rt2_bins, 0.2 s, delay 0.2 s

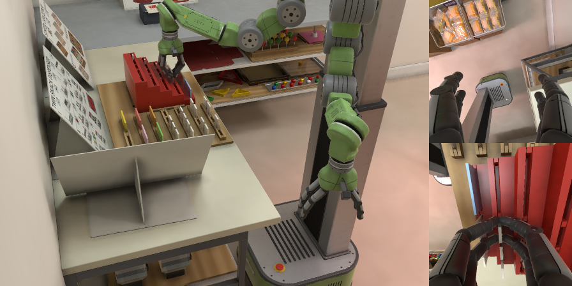R 452 -368 956, 0 0 -100, 100 -3 0, 0, tips 19 -8 145, 18 5 145, -18 9 146, -18 -9 146. L 244 506 971, 0 0 -100, 95 -32 0, 126, tips 18 74 147, 18 -74 147, -18 -74 147, -18 74 147. Base. Camera 840 1282 1872, -26 -76 -60, -95 32 2

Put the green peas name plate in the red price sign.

0 128 128 128 128 128 128 224 128 128 128 128 128 128 128 127 128 128 129 128 128 128 128 128 128 128 0 128 128 128 128 128 128 128 128 128 128 128 128 128 128 128
